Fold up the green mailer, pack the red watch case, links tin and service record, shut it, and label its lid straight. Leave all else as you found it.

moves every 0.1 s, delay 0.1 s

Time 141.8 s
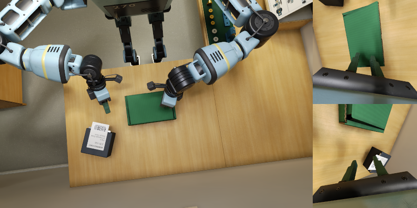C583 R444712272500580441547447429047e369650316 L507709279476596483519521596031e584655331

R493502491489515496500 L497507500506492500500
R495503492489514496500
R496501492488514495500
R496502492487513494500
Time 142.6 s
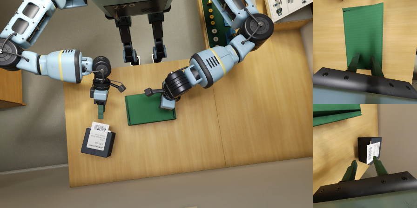C583 R440714265485554417505417445047e375660312 L506711279478597487512516598031e582655330

R500502494486508490500e508512496
R500502496487507490500e506512497 Le500497500
R500501498492505494500
hold
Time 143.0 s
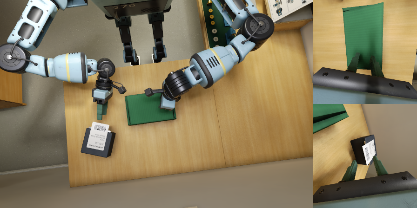C583 R440715264482543411491410458047e377665311 L506711279478596486512517598031e582655330

hold
hold
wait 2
R500501500
hold
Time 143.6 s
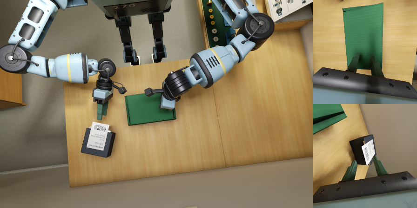C583 R440715264482543411491410458047e377665311 L506711279478597487512516598031e582655330

hold
hold
L500505500
L500513500
L500519500
